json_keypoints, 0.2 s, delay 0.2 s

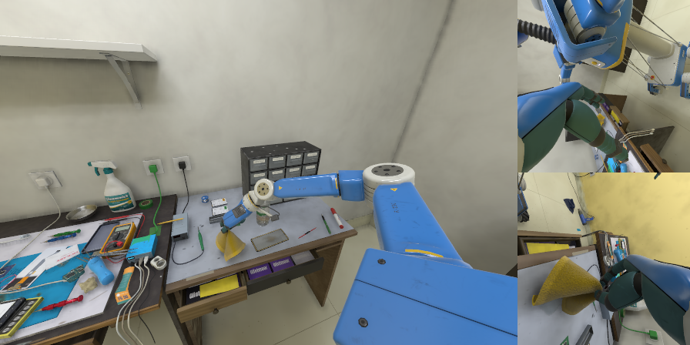R 603 -217 838, 52 7 -85, -8 100 3, 0, tips 18 43 121, 21 61 124, 4 41 123. L 299 362 1043, 46 -21 -87, 42 91 0, 95, tips 15 8 124, 21 -102 126, 4 -101 126. Base. Head -32 27. Camera 130 -49 1319, 75 -48 -45, -54 -84 0
{"right": {"points": [539.9, -225.5, 939.8, 603.5, -226.7, 837.5, 601.8, -206.8, 838.2], "thumb": [17.6, 42.9, 121.0], "index": [21.2, 60.7, 123.8], "middle": [4.1, 41.3, 122.8]}, "left": {"points": [244.8, 387.5, 1146.9, 323.7, 414.7, 1043.1, 275.3, 310.2, 1042.9], "thumb": [15.3, 8.4, 124.2], "index": [21.3, -101.9, 125.5], "middle": [3.7, -101.5, 125.8]}, "base": [0.0, 0.0, 0.000], "head": [-0.567, 0.468]}

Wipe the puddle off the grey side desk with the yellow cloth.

{"right": {"points": [539.1, -224.7, 856.6, 602.8, -226.0, 754.4, 601.2, -206.0, 755.1], "thumb": [16.9, 46.4, 119.7], "index": [21.0, 56.4, 122.4], "middle": [4.3, 41.3, 122.1]}, "left": {"points": [244.8, 387.3, 1147.2, 323.6, 414.4, 1043.4, 275.3, 310.2, 1043.1], "thumb": [15.4, 8.4, 124.5], "index": [21.2, -101.1, 125.7], "middle": [3.7, -100.9, 125.7]}, "base": [0.0, 0.1, 0.000]}
